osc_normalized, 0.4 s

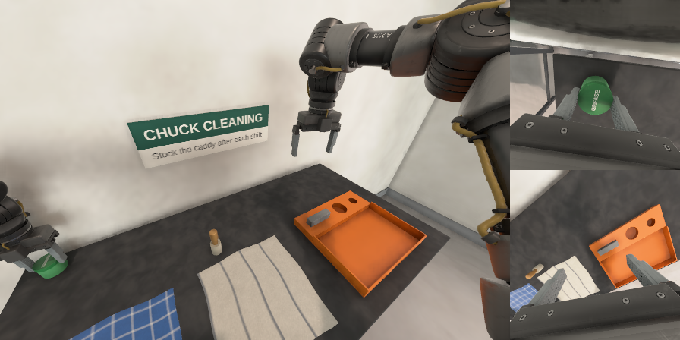R 584 -293 302, 0 0 -100, 0 -100 0, 110. L 529 531 42, 0 0 -100, 21 -98 0, 56. Base. Camera 137 -17 542, 83 -16 -54, -20 -98 0

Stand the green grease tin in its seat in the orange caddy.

[0.000, 0.000, 0.000, 0.000, 0.000, 0.000, -1.00, -0.036, -0.023, 0.094, 0.000, 0.000, 0.000, 0.17, 0.000, 0.000, 0.000]
